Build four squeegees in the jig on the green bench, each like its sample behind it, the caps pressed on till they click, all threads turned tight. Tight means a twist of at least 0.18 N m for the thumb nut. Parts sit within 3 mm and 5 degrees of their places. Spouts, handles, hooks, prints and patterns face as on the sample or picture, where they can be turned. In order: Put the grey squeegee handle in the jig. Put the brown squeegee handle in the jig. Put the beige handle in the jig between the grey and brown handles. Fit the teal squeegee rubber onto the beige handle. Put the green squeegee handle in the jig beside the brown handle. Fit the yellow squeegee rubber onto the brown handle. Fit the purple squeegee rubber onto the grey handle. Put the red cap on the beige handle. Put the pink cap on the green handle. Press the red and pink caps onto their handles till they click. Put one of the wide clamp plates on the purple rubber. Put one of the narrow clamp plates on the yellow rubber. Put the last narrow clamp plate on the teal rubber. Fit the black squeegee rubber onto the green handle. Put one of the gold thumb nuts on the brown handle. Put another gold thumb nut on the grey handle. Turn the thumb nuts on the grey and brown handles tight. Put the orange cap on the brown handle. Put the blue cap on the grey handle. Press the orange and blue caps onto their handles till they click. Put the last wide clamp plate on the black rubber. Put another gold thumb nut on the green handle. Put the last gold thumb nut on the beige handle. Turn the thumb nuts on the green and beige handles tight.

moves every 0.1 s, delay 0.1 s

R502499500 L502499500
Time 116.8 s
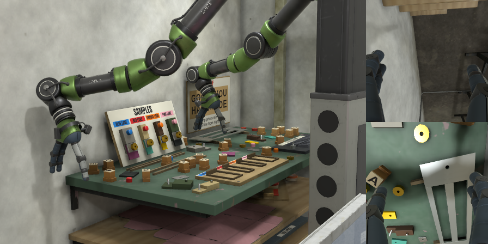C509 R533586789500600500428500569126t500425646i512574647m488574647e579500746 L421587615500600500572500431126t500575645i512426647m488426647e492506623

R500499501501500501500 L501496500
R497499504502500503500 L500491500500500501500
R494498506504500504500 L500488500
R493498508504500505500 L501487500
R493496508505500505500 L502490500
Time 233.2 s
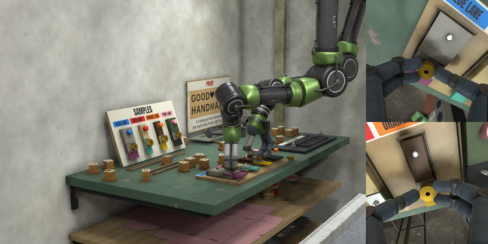C509 R567594678504600504569495572019t500481629i512516630m488517630e649522733 L541594641500600494513506599018t500519628i512484630m488483630e617527661

R502498500500433501500 L502498501500431501500
R501499500500427501500i500502500m500502500 L501499500500425501500t500500499
R500498499499424500500 L501499500500422501500
R500498499499426500500 L501499500500424502500i500498500m500499500
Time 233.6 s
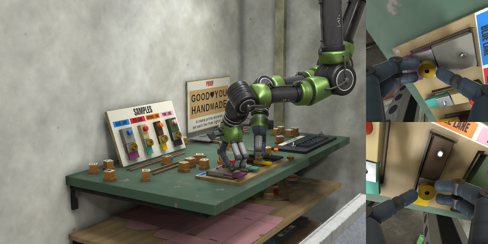C509 R567594678500600506509494599024t500479629i512519630m488519630e643520732 L541593641504600494446507584023t500521628i512482630m488481630e626526665

R501498499499431499500t500501500 L500499500500428502500t500500501
R501498500500434500500t500500501 L500499501500437503500t500502502i500504501m500504501
R502499500500433500500 L500499501500457503500i500504501
R502499500500434499500t500499500i500495500m500495500 Li500504501m500505500
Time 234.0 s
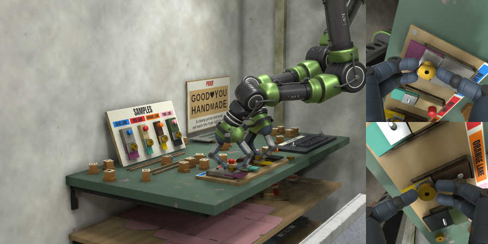C509 R567593678495600504435494575025t500479629i512520630m488520630e632513727 L541594641507600499402507518024t500521629i512481630m488481630e635524666

R502499500500452499500t500499500 Lt500498499i500500499m500501499
R502499500 L501500501500502500500t500494498i500502499m500502498
Rt500501500i500501500m500500499 L501501501500520500500t500491496i500504497m500505497
Rt500505498i500499499m500499499 L501502501500539500500t500491495i500506497m500506496
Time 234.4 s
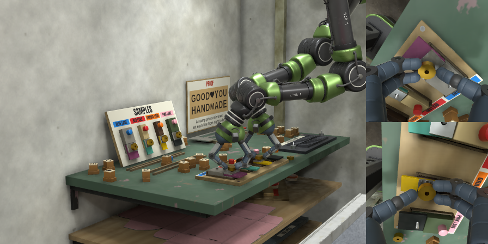C509 R567593678494600501404494527021t500478629i512516630m488516630e624506721 L541594641505600500400505499020t500521629i512484630m488484631e637524666

R502501500500512500500t500506498i500498499m500498499 L502502501500556500500t500496498i500503499m500504498
R501502500500535500500m500497499 L501501501500567500500t500496498
R501503500500557500500t500505498i500497499m500496499 L501501501501575500500t500495498i500503499m500505499
R501502500500570500500t500505498i500497499m500495499 L501501501501578500500t500494497i500504498m500505498
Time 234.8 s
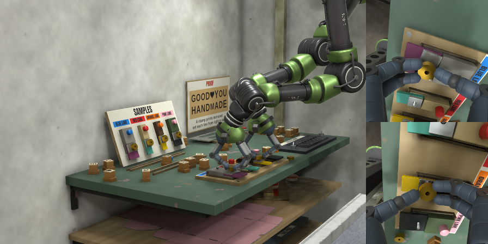C509 R567594678494600502407494536018t500481628i512516630m488517630e625507722 L541594641506600496413507548017t500519628i512485629m488484629e632525667

R501501500499575500500t500506498i500496499m500495498 L501500501502580500500t500493497m500506498
R501501500498577500500t500507497i500496498m500494497 L502500501502580500500
R501501500498577500500i500495498m500493497 L502499501502567499500t500497499i500502499m500503499
R501501500498577500500 L502498501501543499500t500501500i500501500m500501500
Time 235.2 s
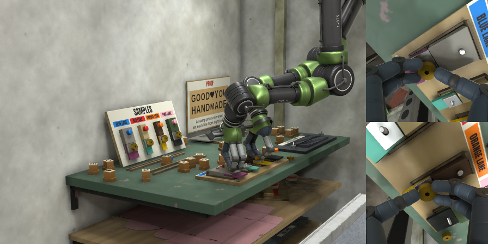C509 R567594678497600506461493592017t500482628i512515629m488516630e636515729 L541594641501600493482507598017t500518627i512485629m488484630e622527663

R501500500498575501500 L501497501501510499500t500502500i500499500m500499500
R501500499498571501500 L501497501501476500500t500502500i500497500m500497500
R501500499498563502500t500505498i500497499m500495498 L501497500500452500500i500498500
R501499499498544502500t500501499i500499499m500498499 L502498500500435500500t500501500
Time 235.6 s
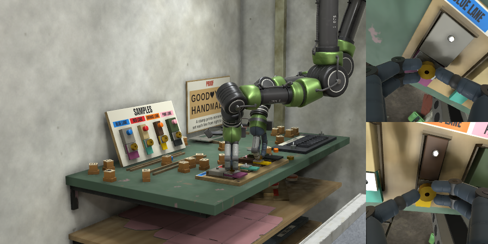C509 R567594678503600506542493590017t500482628i512515629m488516630e646521732 L540594641499600494508506600020t500520628i512484629m488483630e618527661

R501497499498519502500t500499500i500501500m500501500 L501498500500428500500
R502497499499488501500t500498500i500502500m500502500 L501499500500428501500
R502497499500462501500t500498500i500502500m500502500 L500499501500432502500i500497500m500498500
R501498500500446500500m500502500 L501499500500435502500t500500501i500497501
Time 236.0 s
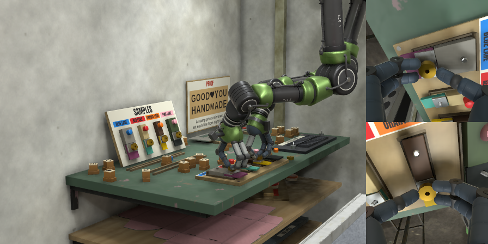C509 R567594678503600504568495573019t500480628i512516630m488517630e649522733 L541593641505600495438507578022t500521628i512483629m488481630e627526665

R501499500500439500500t500499500 L501499500500436502500i500497501
R501499500500436500500 L500499500500441502500t500497502i500504501m500504501
R501498499499431501500 L499499501500458502500t500496501
R501498499499426500500i500503500m500501500 L500500501t500496500i500505500
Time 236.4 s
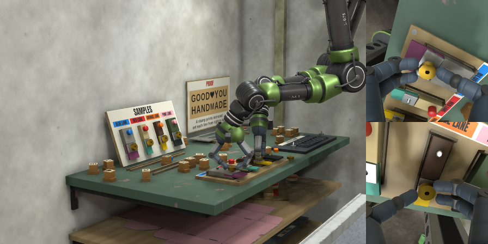C509 R567594678501600506512494599022t500479628i512517630m488519630e644520732 L541594641507600499402507518024t500521629i512481630m488480630e635524666

R501499499499422500500 Lt500499499i500500499m500500499
R501499500500427499500t500503501i500496501m500496500 L501500501500502500500t500496497i500502498m500503498
R502499500499448499500i500496501 L502501501500520500500t500493495i500505497m500505497
R502499500500471499500t500504501 L502502501500539500500t500491495i500506497m500507497
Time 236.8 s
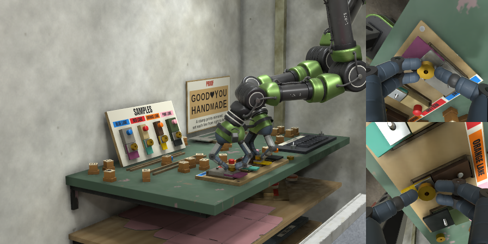C509 R567594678495600504435494575023t500479628i512519630m488519630e632513727 L540594641505600500400505499019t500519629i512484630m488483630e637524666

Rt500501500i500500499m500499500 L502501501500556500500i500507497
R502500501500497500500t500504497i500498498m500497498 L501501501500567500500
R501501500500513500500t500506496i500496498m500496498 L501501501501575500500
R500502500500537500500t500505497 L501501501501579500500i500506498
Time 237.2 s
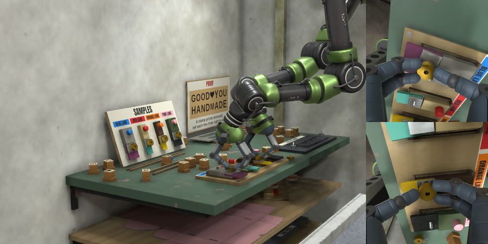C509 R567594678495600503418494557018t500481629i512516630m488517630e628510724 L541594641506600496413507548016t500517628i512484629m488484630e632525666

R500502500500559500500t500506498i500496499m500495498 L501501501502580500500
R501502500499573500500i500496499m500494498 L502501501502580500500
R502501500499578500500t500507497 L502500501502567500500
R502501500498580500500t500508496i500495498m500493497 L502500501502543499500
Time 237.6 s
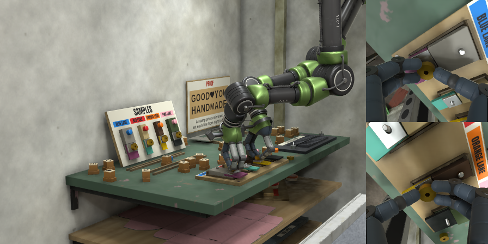C509 R566594678497600506457494590017t500482628i512515630m488517630e635515728 L541594641501600493481507598016t500517628i512484629m488484630e622527663

R502501500498577500500 L501500501502521499500
R502501499498573501500
R502501499498565502500
R501501498498546502500
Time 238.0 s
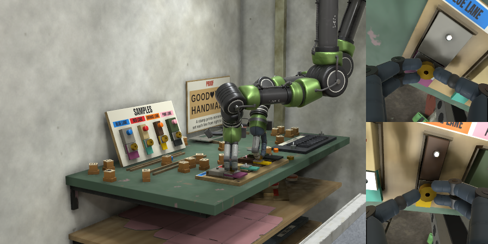C509 R567594678503600506540493591016t500482628i512515630m488517630e646521732 L541594641499600494518506598017t500517628i512484630m488484630e617527660

hold
hold
hold
hold
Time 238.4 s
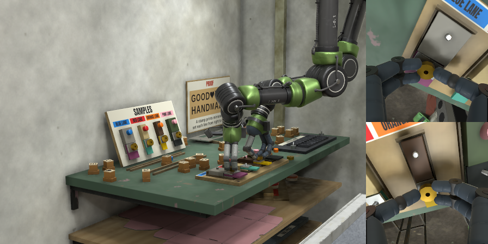C509 R567594678504600503573495569016t500483628i512515630m488517630e649522733 L541594641499600494519506598017t500517628i512484630m488484630e617527660

hold
R501499500t500504498i500497499m500496498 L502499500t500496499i500503499m500503499
R501498500500497500500t500499500i500499500m500499500 L502498500500497500500t500499500i500501500m500501500
R502497500500481500500t500498500i500501500m500501500 L501497500500480500500t500501500i500498500m500498500
R502497500500461500500t500497500i500503500m500503500 L501497500500460500500t500503500i500497500m500497500
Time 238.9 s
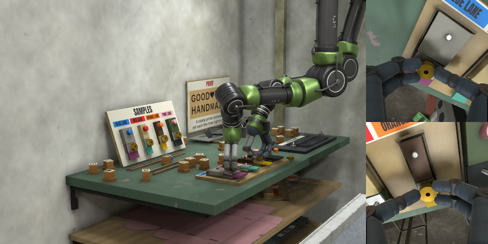C509 R566594678503600503573495569017t500482628i512515630m488517630e650522733 L541594641499600494519506598017t500518628i512484630m488484630e617527660

R502498500500444501500 L501498500500441500500
R502499500500433501500 L502498500500430501500t500501499
R502499500500427501500 L501499500500424501500
R501498499499424500500 L501499500500422501500t500499500i500498500m500499500
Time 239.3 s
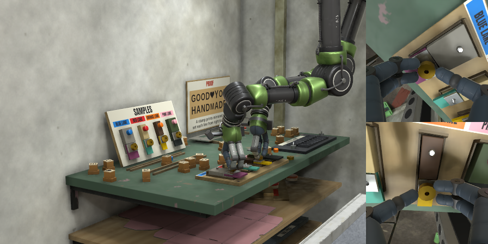C509 R567594678501600506529494595023t500479628i512518630m488520630e646521733 L541594641503600494465507593023t500521628i512482630m488481630e623527663

R500498499499426500500 L500499500500424502500t500501501
R500498499499431500500 L500499500500429502500m500499500
R501498500500434500500 L500499500500438502500t500502501i500504500m500505500
R502499500500433499500i500502500 L500499501500457503500t500501501
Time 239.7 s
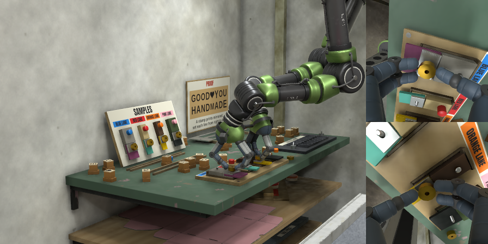C509 R567594678496600505450494586023t500479628i512518630m488520630e635515728 L541594641507600498407507535024t500521629i512480630m488480630e633525667

R503499500500434499500t500503501i500496500m500496500
R502499500500452499500t500499501 L500500501499491501500t500499500i500499500m500499500
R502499500500473499500i500496501m500496501 L501500501499502500500t500496498i500500499m500501499
R502500500t500500501i500501500m500501500 L501501501500520500500t500493497i500503499m500504498
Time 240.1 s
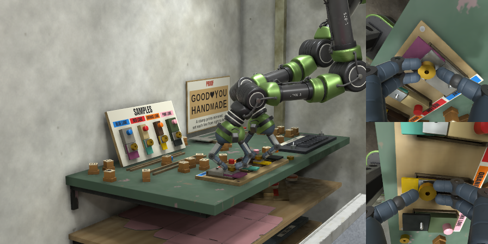C509 R567594678494600501406494533020t500480629i512516630m488518630e625507722 L541594641505600500400505498022t500522630i512484630m488484631e637524666

Rt500505498i500499499m500499499 L502501501500539500500t500491495i500506497m500507497
R502501500500512500500t500509496i500496498m500497498 L502502501500556500500t500497498i500502499m500503499
R501502500500536500500t500510494i500494497m500494497 L501501501500567500500t500497499i500502499
R501502500500557500500t500507496 L501501501501575500500t500496499i500503499m500503499
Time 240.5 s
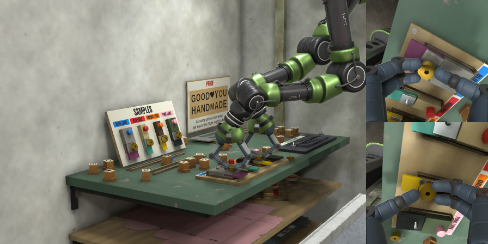C509 R567594678494600501404494526017t500482628i512515630m488517630e624506721 L541594641506600497405507531017t500519628i512484629m488485629e634525667

R501502500500570500500t500507496i500493497m500493497 L500500501501579500500t500495498m500503499
R501502500499575500500t500507497m500493498 L501500501502580500500t500494497i500504498m500504498
R502501500498577500500 L501500501502580500500t500494497m500505498
R502501500498578500500 L501499501502566499500t500497499i500502499m500503499
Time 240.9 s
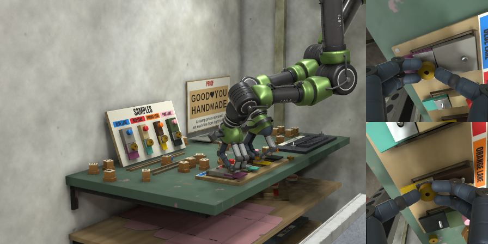C509 R566594678496600505442493581016t500483628i512515629m488517629e632513727 L541594641502600493461507592017t500518628i512484629m488485629e624526664

R502501500498578500500 L501497501501543499500t500500501i500500501m500501500
R502501500498576500500 L501496501501510499500t500502500i500499500m500499500
R502501499498571501500 L501496500500477500500t500503500i500498500m500498500
R501501499497563502500t500505498i500495498m500495498 L501497500500452500500
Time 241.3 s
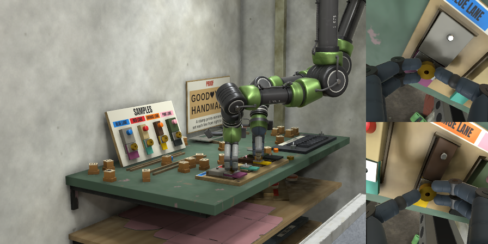C509 R566594678502600507524493597016t500483628i512515630m488516630e644520732 L541594641499600494516506599019t500519628i512484630m488484630e618527661

R501499499498543502500t500501499i500499499m500499499 L502498500500435500500t500501500
R501498499498519502500t500499500i500501500m500501500 L501499500500428501500i500499500
R502498499499488501500t500498500i500502500m500502500 L501499500500428501500t500499500i500498500m500497500
R502498499500463501500t500498500i500503500m500503500 L501499500500431501500t500500501i500497501
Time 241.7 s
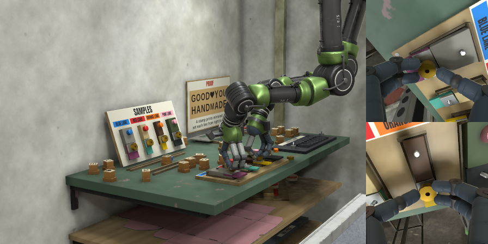C509 R567594678504600504570495571018t500482628i512515630m488517630e649522733 L541594641503600494456507589022t500521628i512482629m488483630e625526664

R502498500500446500500i500502500m500502500 L501499500500434501500m500497501
R501498500500439500500 L501499500500436502500
R501499499499436500500 L500499500500441502500t500501501i500504501m500504501
R501499499499431500500 L500499501500459503500m500505500
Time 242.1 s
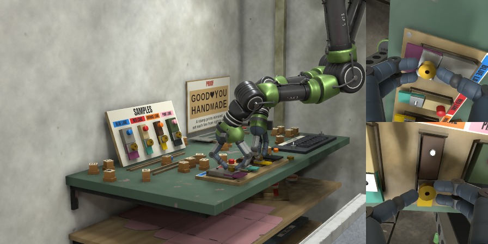C509 R567594678502600506529494595022t500480628i512518630m488519630e646520732 L541594641507600498406507534025t500522629i512480630m488480630e634525667

R501499499499426500500 L500500501500477502500i500505500m500505500
R501498500499422500500 Lt500498499i500501499m500501499
R501498500499427500500t500503502i500496501m500496501 L501500501500502500500t500494497i500502498m500502498
R501498500499448499500t500498502 L501501501500520500500t500491495i500504497m500505497
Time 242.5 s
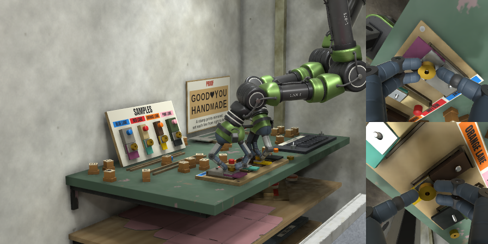C509 R567594678496600505452494587022t500479628i512518630m488519630e635515728 L541594641505600500400505498022t500522630i512484631m488484631e637524666

R502499500500471499500t500498501m500496501 L501501501500539500500t500492496
R502500500t500501499i500500499m500500499 L502501501500556500500i500504498m500505498
Rt500507497i500498498m500498498 L502501501500568500500t500493497i500505498m500506498
R501501500500513500500t500509496i500496498m500497498 L501501501501575501500
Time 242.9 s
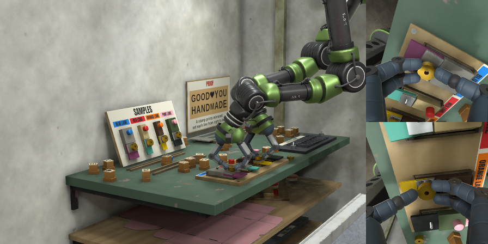C509 R567594678495600503418495557020t500479629i512515631m488516631e628510724 L541594641506600498405507531017t500518627i512485629m488484629e634525667

R501502500500537500500t500504498i500498499m500499499 L501500501501578501500m500506498
R500502500500560500500i500497498m500498499 L501500501501580500500
R501502500499573500500t500504498m500497499 L501500501501580500500
R501501500499578500500t500505498i500496499 L501500501502567499500
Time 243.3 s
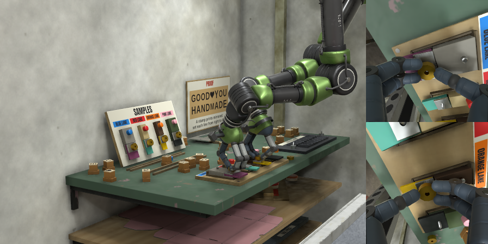C509 R567594678496600505439494579017t500481628i512515630m488516629e632513727 L541594641502600493460507592017t500518627i512485629m488484629e625526664

R501501500498580500500t500506497m500496498 L502500501502543499500
R501501500498578501500t500507496i500495498
R501501500498573501500m500495498
R501500499498565502500t500507497
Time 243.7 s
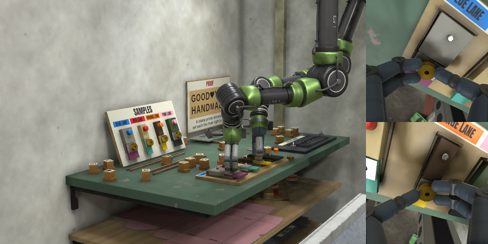C509 R567594678502600507521493598016t500482628i512515629m488516629e644520732 L541594641499600494518506598017t500518627i512485629m488484629e617527660

R501500499498546502500i500494498
hold
hold
hold
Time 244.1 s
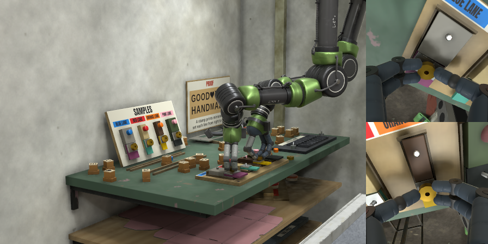C509 R567594678504600504571495570016t500482628i512515630m488516629e649522733 L541594641499600495520506598017t500518628i512485629m488484630e617527660

hold
hold
R501499499t500503499i500497499m500497499 L501499500t500497499i500503499m500504499
R501498499500497500500t500500499i500499500m500499500 L501497500500496500500t500499500i500501500m500501500
R501497500500481500500t500499500i500501500m500501500 L501497500500479500500t500501500i500498500m500499500
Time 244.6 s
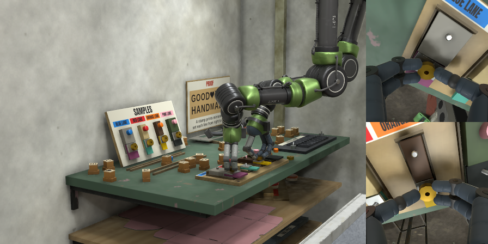C509 R567594678503600504573495568017t500482628i512515630m488516629e650522733 L541594641499600495520506598017t500518628i512485629m488484630e617527660

R502497500500462500500t500497500i500503500m500503500 L501497500500459500500t500502500i500497500m500497500
R502498500500444500500t500498500 L501498500500441500500
R502499500500433500500 L502498500500430501500
R501499500499427500500 L501499500500425501500
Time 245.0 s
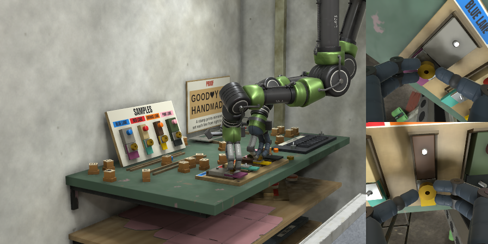C509 R567594678503600505547494588022t500479628i512518630m488518630e648521733 L540594641502600494484506599022t500521628i512482630m488482630e621527662

R500498499499424501500i500501500m500501500 L501499500500422501500i500498500m500498500
R500498499499426500500i500502500 L500499500500424501500
R501498499499431500500 L500499500499429502500
R501498500499434499500 L500498501499438503500t500502502i500504501m500504501
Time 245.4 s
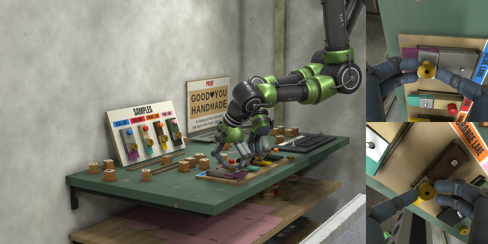C509 R567594678497600506467493594023t500479628i512519630m488519630e637516729 L541594641507600497415507553024t500521628i512481630m488480630e631525666

R502499500500433499500t500500501m500501500 L500499501500457503500
R502499500500434499500t500503502i500496501m500496501 Lt500501501m500505500
R503499500500452499500 L500500501500491501500t500498499i500500499m500501499
R502499500500473499500t500499500i500495500 L501500501500502500500t500494497i500502498m500502498
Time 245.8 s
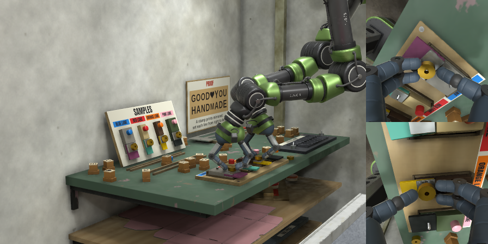C509 R567594678494600502412494546023t500479629i512520630m488520630e626508723 L541594641506600500400506500022t500522630i512484631m488483631e637524666

R502500501t500501499i500500499m500500499 L501501501500520500500t500491496i500504497m500504497
Rt500505497i500498498m500498498 L502501501500539500500t500492496i500505498m500505497
R502501500500512500500t500509495i500496497m500496497 L502501501500556500500m500505498
R501502500500536501500t500510495i500494497m500494497 L501501501500568500500i500506498m500506498
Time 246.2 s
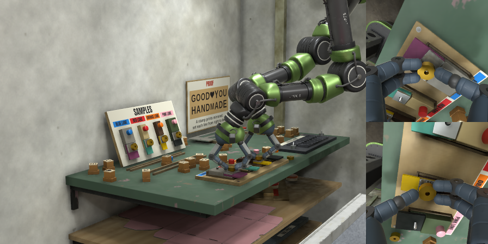C509 R567594678495600501403495524019t500481629i512517630m488517630e623505720 L541594641506600499401506516018t500519628i512484629m488484630e636524666

R501502500500557501500i500493497m500493497 L501501501501575501500t500493497
R501501500499570500500 L501500501501578501500i500506498m500506498
R501501500499575500500i500494498m500494498 L501500501501579500500
R501501500498577499500 L501501501501580500500
